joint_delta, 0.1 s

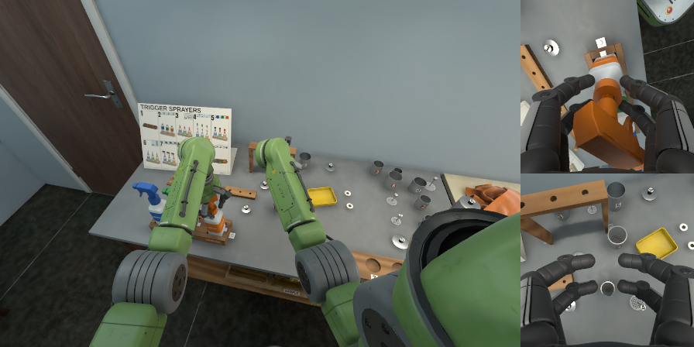R joints 5 -12 77 37 131 89 -76, 624 -335 199, 41 -40 -82, -70 -71 0, 25, tips 18 -21 131, 18 20 130, -18 20 130, -18 -20 130. L joints -26 27 45 28 43 -124 17, 580 -46 171, 0 0 -100, -62 78 0, 30, tips 19 23 147, 18 -23 147, -18 -23 147, -18 23 146. Torso joints 792. Base. Head -22 48. Camera 108 -31 837, 62 -25 -74, -37 -93 0

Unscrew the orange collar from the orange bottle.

R500500500500500500500501t500500500i500500500m500500500r500500500 L500505470536511480231499t500500500i500500500m500500500r500500500 B500500500
